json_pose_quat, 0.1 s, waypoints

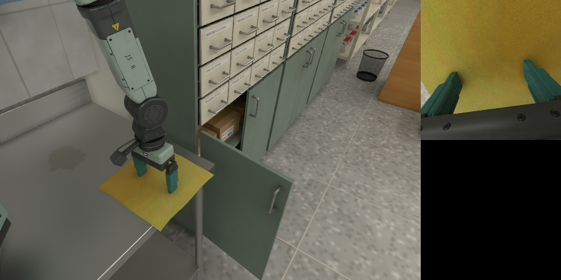R 208 -414 873, 0 0 -100, 67 74 0, 94. Camera -292 -459 1407, 76 -14 -63, -17 -99 2
{"arm": {"position": [0.208, -0.414, 0.873], "rotation": [0.001, -0.360, -0.933, 0.000], "gripper": 0.094}}

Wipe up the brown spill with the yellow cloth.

{"arm": {"position": [0.197, -0.422, 0.893], "rotation": [-0.002, -0.353, -0.936, 0.000], "gripper": 0.084}}
